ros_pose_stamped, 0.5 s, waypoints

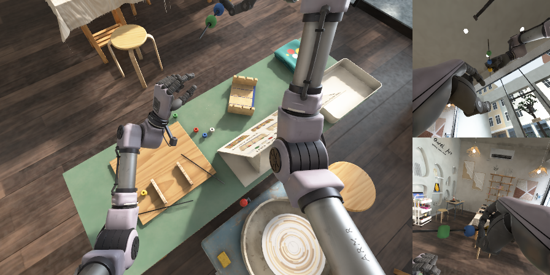R 683 -34 533, 7 66 -75, 74 46 48, 0, tips 15 39 108, 21 51 109, 5 44 68, -12 41 59, -27 39 54. L 622 46 344, 65 -76 9, -6 -16 -98, 23, tips 15 -20 124, 23 -73 126, 5 -44 74, -11 -40 66, -27 -38 59. Base. Head 0 65. Camera 221 0 806, 43 0 -90, 0 -100 0
right_pose: {position: {x: 0.6827, y: -0.0344, z: 0.5329}, orientation: {x: -0.395, y: -0.848, z: -0.336, w: 0.113}}
right_gripper: {position: 0.0000}
right_thumb: {thumb_x: 0.0152, thumb_y: 0.0386, thumb_z: 0.1080}
right_index: {index_x: 0.0212, index_y: 0.0506, index_z: 0.1094}
right_middle: {middle_x: 0.0050, middle_y: 0.0437, middle_z: 0.0676}
right_ring: {ring_x: -0.0115, ring_y: 0.0409, ring_z: 0.0594}
right_little: {little_x: -0.0274, little_y: 0.0387, little_z: 0.0543}
left_pose: {position: {x: 0.6216, y: 0.0459, z: 0.3436}, orientation: {x: -0.281, y: 0.613, z: -0.710, w: 0.203}}
left_gripper: {position: 0.0231}
left_thumb: {thumb_x: 0.0146, thumb_y: -0.0200, thumb_z: 0.1242}
left_index: {index_x: 0.0228, index_y: -0.0727, index_z: 0.1257}
left_middle: {middle_x: 0.0050, middle_y: -0.0436, middle_z: 0.0739}
left_ring: {ring_x: -0.0113, ring_y: -0.0401, ring_z: 0.0659}
left_little: {little_x: -0.0271, little_y: -0.0378, little_z: 0.0594}
base: {forward: 0.0000, left: 0.0000, turn_left: 0.000}
head: {pan: 0.000, tilt: 1.128}

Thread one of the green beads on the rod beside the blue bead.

right_pose: {position: {x: 0.6827, y: -0.0342, z: 0.5331}, orientation: {x: -0.395, y: -0.848, z: -0.337, w: 0.106}}
right_thumb: {thumb_x: 0.0172, thumb_y: 0.0441, thumb_z: 0.1045}
right_index: {index_x: 0.0212, index_y: 0.0478, index_z: 0.1080}
right_middle: {middle_x: 0.0050, middle_y: 0.0437, middle_z: 0.0677}
right_ring: {ring_x: -0.0116, ring_y: 0.0409, ring_z: 0.0595}
left_pose: {position: {x: 0.6214, y: 0.0458, z: 0.3435}, orientation: {x: -0.278, y: 0.615, z: -0.710, w: 0.200}}
left_gripper: {position: 0.0236}
left_thumb: {thumb_x: 0.0145, thumb_y: -0.0202, thumb_z: 0.1242}
left_index: {index_x: 0.0227, index_y: -0.0728, index_z: 0.1257}
left_middle: {middle_x: 0.0050, middle_y: -0.0440, middle_z: 0.0725}
left_ring: {ring_x: -0.0115, ring_y: -0.0400, ring_z: 0.0651}
left_little: {little_x: -0.0273, little_y: -0.0376, little_z: 0.0589}
base: {forward: 0.0175, left: 0.0137, turn_left: 0.050}
